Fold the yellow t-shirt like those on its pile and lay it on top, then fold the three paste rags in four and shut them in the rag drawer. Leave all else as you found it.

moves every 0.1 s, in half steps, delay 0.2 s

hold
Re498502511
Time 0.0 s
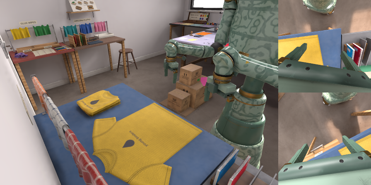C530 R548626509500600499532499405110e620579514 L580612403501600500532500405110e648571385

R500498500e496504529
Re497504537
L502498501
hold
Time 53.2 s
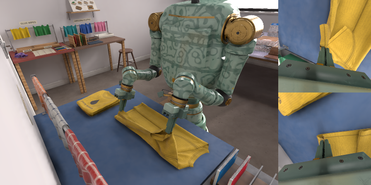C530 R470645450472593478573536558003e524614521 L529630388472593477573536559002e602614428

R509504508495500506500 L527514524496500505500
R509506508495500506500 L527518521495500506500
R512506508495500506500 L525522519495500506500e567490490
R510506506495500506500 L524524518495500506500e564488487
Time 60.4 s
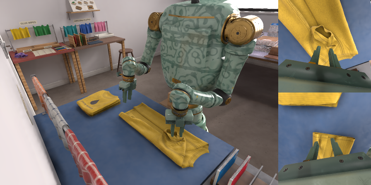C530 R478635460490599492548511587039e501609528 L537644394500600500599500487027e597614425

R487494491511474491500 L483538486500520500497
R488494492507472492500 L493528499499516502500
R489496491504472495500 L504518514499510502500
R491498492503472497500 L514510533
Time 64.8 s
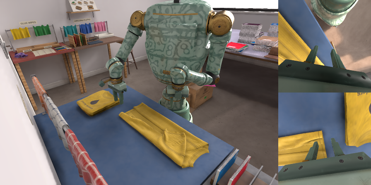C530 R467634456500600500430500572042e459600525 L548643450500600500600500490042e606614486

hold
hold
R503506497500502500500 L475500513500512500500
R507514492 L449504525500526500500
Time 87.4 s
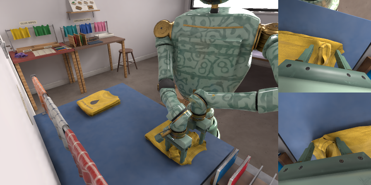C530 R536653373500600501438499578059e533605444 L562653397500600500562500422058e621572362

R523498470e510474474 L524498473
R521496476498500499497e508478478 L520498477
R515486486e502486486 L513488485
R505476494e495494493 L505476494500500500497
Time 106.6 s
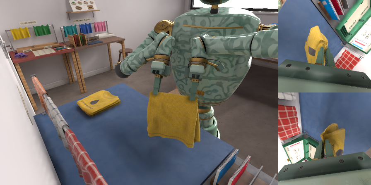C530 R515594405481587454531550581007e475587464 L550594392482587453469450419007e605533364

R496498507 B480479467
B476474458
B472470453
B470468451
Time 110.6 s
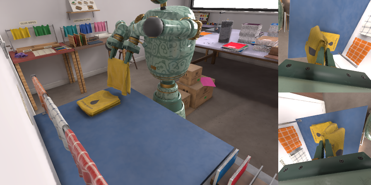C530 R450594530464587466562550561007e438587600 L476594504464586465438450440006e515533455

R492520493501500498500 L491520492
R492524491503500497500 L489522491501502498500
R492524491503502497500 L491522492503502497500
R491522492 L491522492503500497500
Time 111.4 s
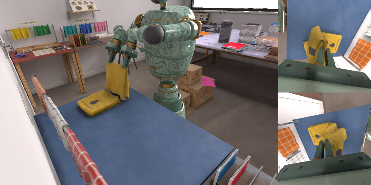C530 R447602527467589468564546561007e445596599 L473603501466588467436453439006e517543452

L498502499
hold
hold
hold
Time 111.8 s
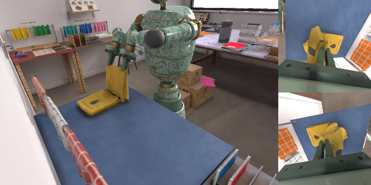C530 R446605526467589468564546562007e446598600 L471605500467589469435454439006e517545452

hold
hold
R502498501
hold
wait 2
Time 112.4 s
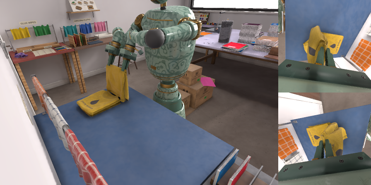C530 R446605526467589468564546562007e446598600 L471605501467589469435454439006e517545452

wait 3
B503500500
B508501500
B513502500
B517503500
B520503500
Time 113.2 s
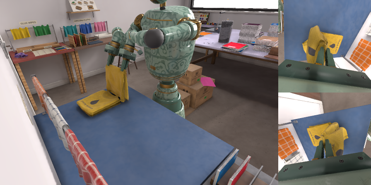C530 R444604524467589468564546562007e444598597 L469605498467589468436454439006e515545449

B523503500
B524503500
B523504500
B523504500
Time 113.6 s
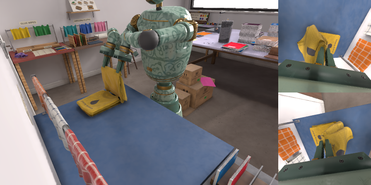C530 R437605517467589468564546562007e436598591 L462605492467589469435454439006e507545443

B521503500
B517502500
B513502500
B509502500
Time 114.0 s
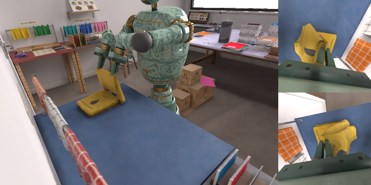C530 R429605510467589468564546562007e430598584 L454605485467589469435455439006e501545436

hold
hold
hold
hold
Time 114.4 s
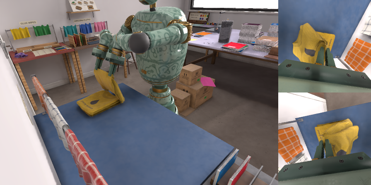C530 R428605509467589468564546562007e428597583 L454605483467589469435455439006e499545435

hold
hold
hold
R494510495501500498500 L494510495501500498500
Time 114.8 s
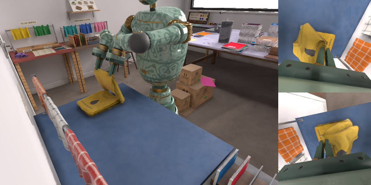C530 R428605509467589468564546562007e428598583 L454605484467589469435454439006e499545435

R488520489504500495500 L486520488504500495500
R485524487504500495500 L486522485505500494500
R485522487504500495500 L485522487504500495500
R486522488504500495500 L485520487503500497500
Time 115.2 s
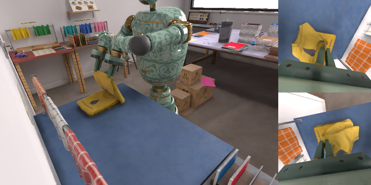C530 R426608507469590470565543563007e431600581 L451609481470591471434458437006e500549434

R485522487504500495500 L485522487505502497500
R485522487504502495500 L483522486505502497500
R486520488505500497500 L486522485504500495500
R486520488505500497500 L485520487504500495500
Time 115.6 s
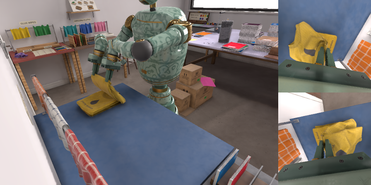C530 R423613504473593474567538564007e433603579 L448614478473593474433462436006e502554433

R485520487504500495500 L485520487505500497500
R485522487504500495500 L486520485504500495500
R485522487504500495500 L486520485504500495500
R485520487504500495500 L485520487504500495500
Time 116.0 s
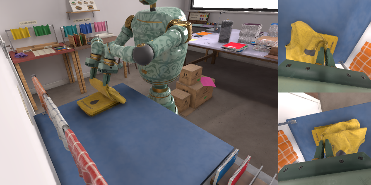C530 R419619501476594477568533565007e435604576 L444619475476594477432467435006e503559432

R485520487503500497500 L483520486505500497500
R486520485504500495500e516508479 L483520486505500497500
R486520485504500495500 L486520485504500495500
R485520487504502495500 L486520485504500495500
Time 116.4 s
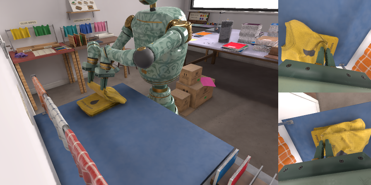C530 R416623498480596480569528566007e438605571 L441624472480596480431472434006e504562433

R485520487504502495500e514502475 L483520486504500495500
R485518487505500497500e518504470 L483520486505500497500
R486520485505500497500 L485518484505502497500
R485520484504500495500e515500471 L485520484504502495500
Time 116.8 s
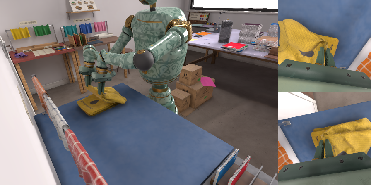C530 R412628495483597484571523567007e441605565 L437629469483597484430477433006e503565434

R483520486504500495500e518500470 L485520484504500495500
R485520487504500495500e515496471 L485518484504500495500
R485518484503500497500e513494469 L485518484504500495500
R485518484504500498500e515494465 L483518486505500497500
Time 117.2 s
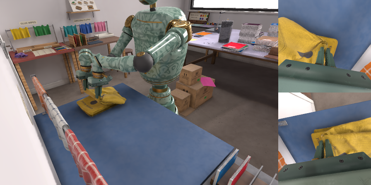C530 R408633491488598488571518568007e444605559 L433633465487598487429482432006e502568436

R485518484505500497500e510490467 L483518486505500497500
R485518484504500495500 L485518484503500497500
R485518484504500495500 L485518484503500497500
R483516486503500497500 L485516484504500495500
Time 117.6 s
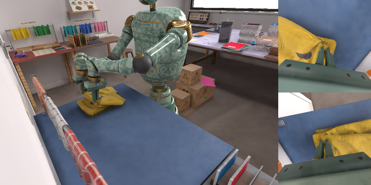C530 R405637487491599491572513568007e446602551 L430638461491599491428487432006e501571439

R483516486503500497500 L483516483504500495500
R482516484505500497500 L482516484504500495500
R485514484504500498500 L483516486504500498500
R492508491501500498500 L491510489
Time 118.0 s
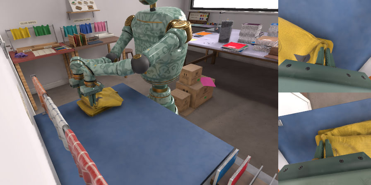C530 R401641484494600495572508569007e445597545 L426642458495600494428492431006e498572444

L498502496500500500500
hold
L500500500
hold
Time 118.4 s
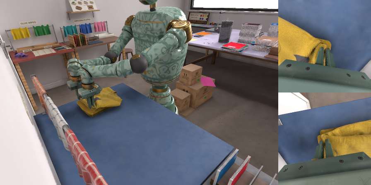C530 R400642483495600495572507569007e445595543 L425643457495600495428493431007e497573445

R500500500
L500500500500500500526
hold
hold
hold
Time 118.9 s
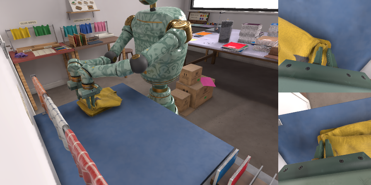C530 R400643482495600495572507569007e445595543 L424643456495600495428493431032e497573445

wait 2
L501478498
L503454497499500502503
L505448497
L511452499
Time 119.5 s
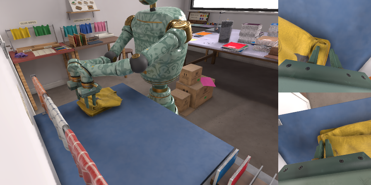C530 R400643482495600495572507569007e445595543 L425638456495600495428493431035e497571443

L526456504
L539460507
L548472512501500498500
L551480515
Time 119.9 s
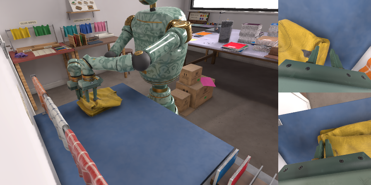C530 R400643482495600495572507569007e445595543 L430628457494600495428492431035e501566436

L548490518503502497500
L545498521504502495500
L544502525504502495500
L545502531502504494500
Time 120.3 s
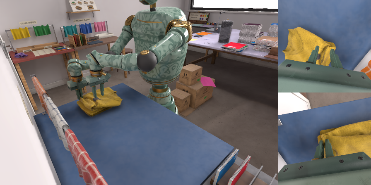C530 R400643482495600495572507569007e445595543 L440626460495600496427494432035e508565430

L544500535502504494500
L542500540504504495500
L543500542504502495500
L540500543503502497500
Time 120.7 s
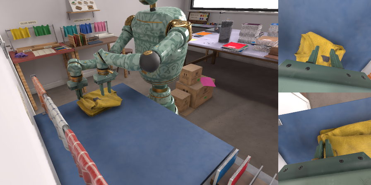C530 R400643482495600495572507569007e445595543 L451626469498600499425498434035e510564428

L525500527
L508500509
hold
L500498500501500498500
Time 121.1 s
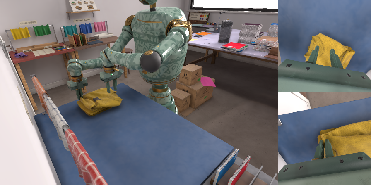C530 R400643482495600495572507569007e445595543 L455626474499600499424499435035e511564427

L500498500
hold
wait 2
L499508523498508499500
L494518543498516499500
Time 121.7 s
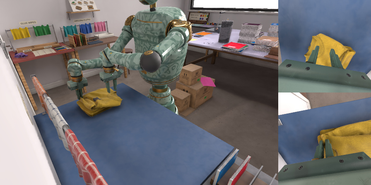C530 R400643482495600495572507569007e445595543 L455626474499600500424500434035e511564427

L495522546500516500500
L497526540500516500500
L498528533500518500500
L499530526500516500500
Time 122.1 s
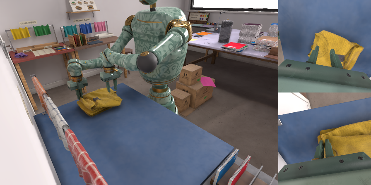C530 R400643483495600495572507569007e445595543 L454630482500600500418500443035e506568433

L501532517500514500500
L502536513500512500500
L502540507502510501500
L502540504502508501500
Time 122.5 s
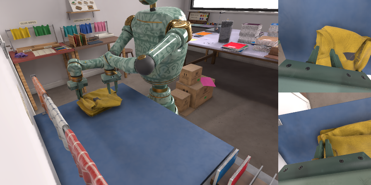C530 R400643482495600495572507569007e445595543 L454637487501600500412500453035e504573436

L500524503
L500508503
hold
hold
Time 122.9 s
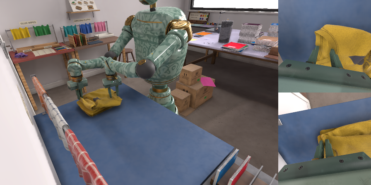C530 R400643482495600495572507569007e445595543 L454644488500600500410500457035e505577438

hold
hold
L500502500
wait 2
L502502501
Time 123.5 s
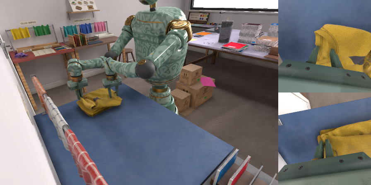C530 R400643482495600495572507569007e445595543 L454644488500600500410500457035e505577438

hold
hold
L501502498
hold
hold
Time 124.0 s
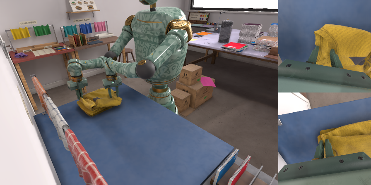C530 R400643482495600495572507569007e445595543 L454645488500600500410500457035e505578438

L502502501
hold
hold
L500502500
hold
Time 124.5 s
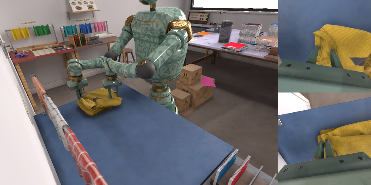C530 R400643482495600495572507569007e445595543 L454645488500600500410500457035e506578438

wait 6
L502502501
hold
hold
L500502500
hold
L502502501
hold
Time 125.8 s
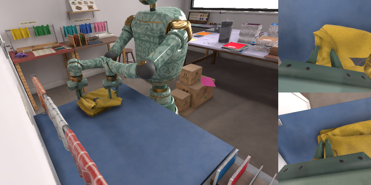C530 R400643482495600495572507569007e445595543 L454645488500600500410500457035e506578438

hold
L500502500500500500493
L498502499
L496502499500500500495
L494502498
L496502499501500498494
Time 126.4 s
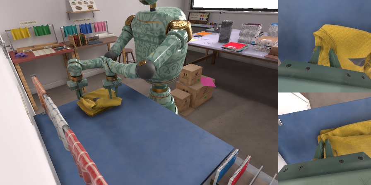C530 R400643482495600495572507569007e445595543 L453645487499600500410499457024e505578438

L494502498
L494502498500500500494
L494502498
L494502498500500500494
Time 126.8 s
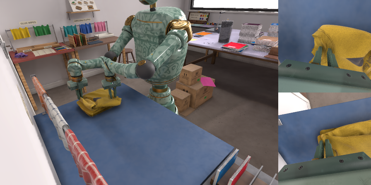C530 R400643482495600495572507569007e445595543 L452646487500600500410500457012e505578439

L493502496500500500494
L493502496
L495502496
hold
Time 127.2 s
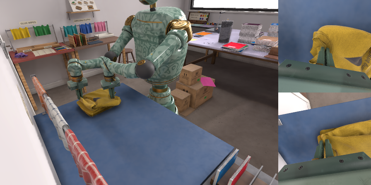C530 R400642482495600495572507569007e445595543 L451646486500600500410500457003e504578439

hold
L500490500
L500482500500498500500
L499480502500496500500
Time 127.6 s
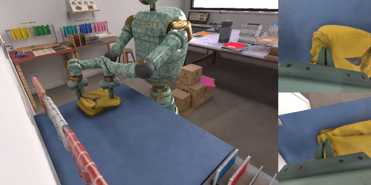C530 R400643482495600495572507569007e445595543 L451645486500600500410500457003e504577439

L497480503
L499480504500496500500
L499484507500494500500
L498486511500492500500
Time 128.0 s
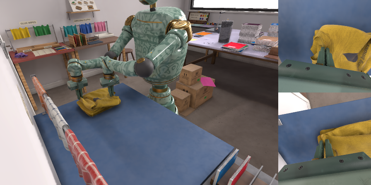C530 R400643482495600495572507569007e445595543 L451641487500600500411500455003e503575438

L497486516500492500500
L497488521500492500500
L496490523501490498500
L496492520501490498500
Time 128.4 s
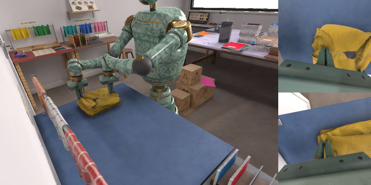C530 R400643482495600495572507569007e445595543 L450638490500600500414500449003e501573440

L494496522500490500500
L496498520500490500500
L496500520500490500500
L496500520502490501500
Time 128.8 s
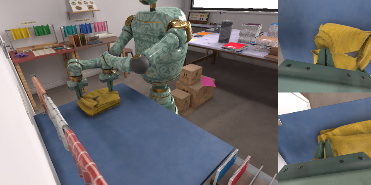C530 R400643482495600495572507569007e445595543 L449637494500600500418500443003e498572443

L496502520502490501500
L496502520500490500500
L496504520500488500500
L493506520500488500500
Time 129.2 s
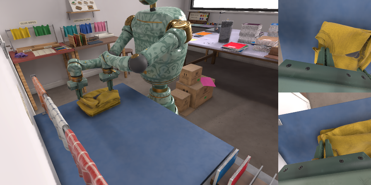C530 R400643482495600495572507569007e445595543 L447637499500600500424500435003e496572446

L494508519500490500500
L498504511
hold
hold
